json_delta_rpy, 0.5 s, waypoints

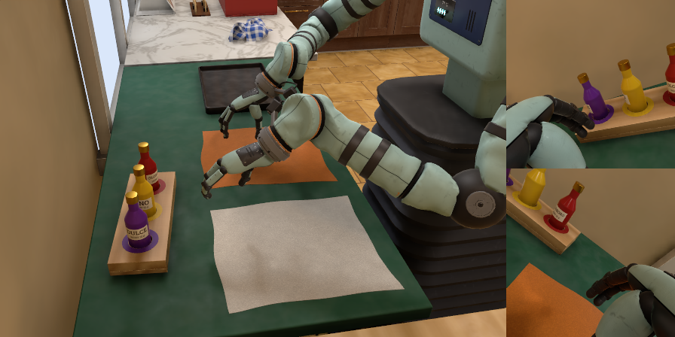R 466 -139 82, 9 12 -99, 98 -16 7, 61, tips 12 3 105, 18 76 105, 4 76 105. L 534 111 117, 27 -31 -91, -91 -39 -14, 62, tips 13 -2 104, 17 -77 105, 3 -77 105. Base. Camera 596 790 604, -14 -82 -55, -99 17 0

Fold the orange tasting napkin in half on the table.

{"right": {"position": {"x": -33.3, "y": -13.7, "z": -20.5}, "rotation": {"roll": -7.3, "pitch": 4.9, "yaw": 6.4}, "thumb": {"thumb_x": 0.0, "thumb_y": -0.1, "thumb_z": 0.0}, "index": {"index_x": -0.1, "index_y": 0.0, "index_z": 0.0}, "middle": {"middle_x": 0.0, "middle_y": 0.2, "middle_z": 0.0}}, "left": {"position": {"x": -54.5, "y": -25.6, "z": -33.4}, "rotation": {"roll": 12.2, "pitch": 8.8, "yaw": -13.5}, "thumb": {"thumb_x": 0.1, "thumb_y": 0.2, "thumb_z": -0.1}, "index": {"index_x": 0.0, "index_y": -0.1, "index_z": 0.0}, "middle": {"middle_x": 0.1, "middle_y": 0.3, "middle_z": 0.0}}, "base": {"forward": 0.2, "left": 0.0, "turn_left": 0.0}}
